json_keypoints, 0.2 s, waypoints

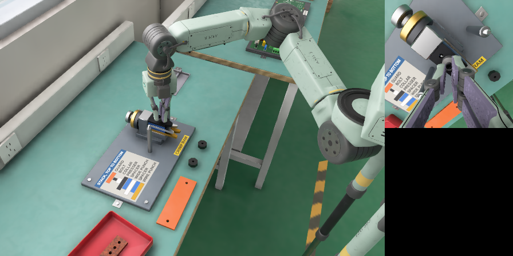R 727 64 121, 1 0 -100, -67 -74 -1, 8. Base. Camera 343 685 806, 28 -64 -71, -89 -46 6
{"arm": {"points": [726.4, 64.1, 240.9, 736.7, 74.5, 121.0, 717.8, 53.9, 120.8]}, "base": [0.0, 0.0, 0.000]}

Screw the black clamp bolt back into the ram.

{"arm": {"points": [729.3, 65.6, 239.9, 743.0, 69.0, 120.0, 717.1, 61.6, 119.8]}}
